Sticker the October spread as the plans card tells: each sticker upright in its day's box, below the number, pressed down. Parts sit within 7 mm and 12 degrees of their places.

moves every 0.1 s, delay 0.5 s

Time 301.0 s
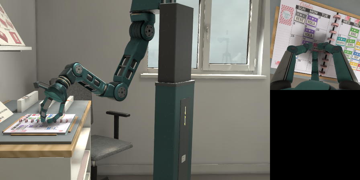C507 R407574591466594495518512598018t500482653i515509652m485509652e476549650

R492494499498502509500
R490496501497504516500t500499500i501501500
R488500502498504516500
R491505502499503510500
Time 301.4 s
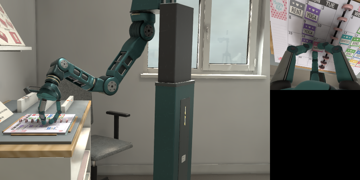C507 R407576591493600499520502598019t500482653i515509652m484509652e465541646

R495509501500502504500
R498508501
hold
Rm496503503
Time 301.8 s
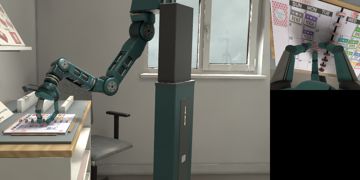C507 R403574592476597497524509597025t500480652i518510652m482510652e469545648

Rm494503503
R499502501m494504504
R497490505m493504504
R494477512500500500500m493504504
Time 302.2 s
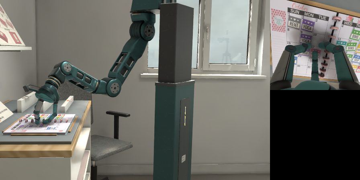C507 R401576592472596497525510596022t500479652i518510652m486508650e470545648

R489475524499500504500m497502501
R484482537499500508500m501499499
R482489545500500509500m503498499
R480491547500500509500
R478493548499501509500
R478493548499501509500
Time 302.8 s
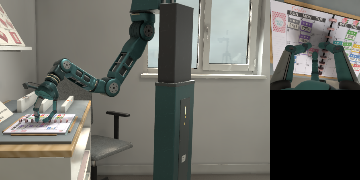C507 R399569595471596497525510596027t500479652i518510652m479512654e469545650

R479493548500500509500
R479492548500500509500
R479493548500501509500
R479492547499501509500
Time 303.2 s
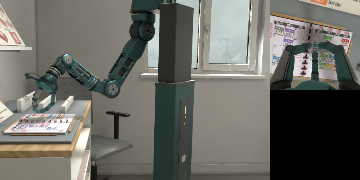C507 R391564615459591496523515596025t500479652i518510652m482511653e470549660

R479492547499500509500
R479493548500500509500
R479494548500501509500
R479493548499501509500
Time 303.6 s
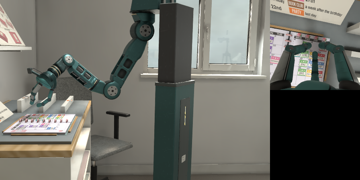C507 R382561635447584496522519596025t500479652i518510652m482510653e470551670

R478492548499500509500
R479493546499500509500
R482498539500501509500
R486504531500501507500
